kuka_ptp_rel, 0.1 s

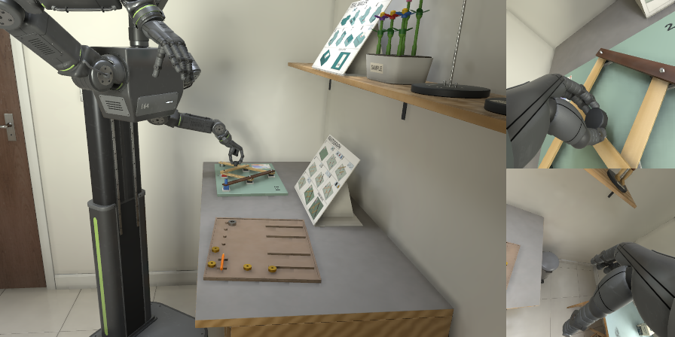R joints -2 122 23 116 -74 62 -141, 452 -306 582, 0 0 -100, 100 0 0, 81, tips 13 -10 103, 18 89 104, 3 90 105, -11 90 102, -24 88 86. L joints -51 10 55 100 43 -40 8, 70 591 90, 1 -3 -100, -54 -84 2, 25, tips 12 -19 104, 20 -56 105, 6 -57 105, -8 -35 47, -18 -35 43. Torso joints 916. Base. Camera 1067 -1019 657, -46 83 -30, 87 50 3

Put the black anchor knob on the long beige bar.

L: PTP_REL {A1 0.04, A2 1.24, A3 2.52, A4 -4.51, A5 2.75, A6 -0.10, A7 -1.61}
L: GRIP(10.2)
